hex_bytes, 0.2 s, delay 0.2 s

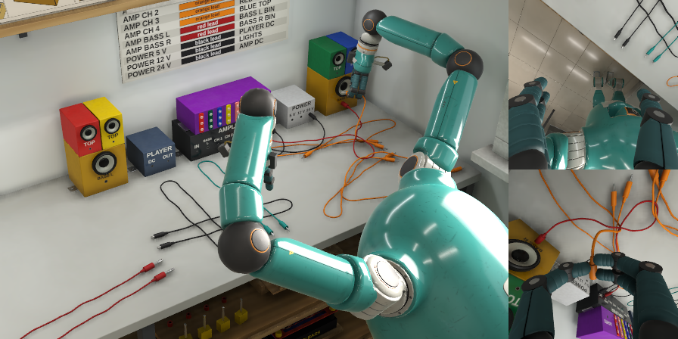R 309 1093 2020, -18 98 0, -2 0 -100, 4, tips 0 -12 129, 12 8 130, -12 10 131. L 19 974 1315, 0 100 0, 40 0 92, 126, tips 0 75 145, 12 -74 147, -12 -74 147. Base. Camera 1231, 1 56 83, 100 -2 0

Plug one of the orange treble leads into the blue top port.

8C470D792888800AE2FFF8008008008008008008008008008008008008008008000008008008008008008008008008007FE7FD800
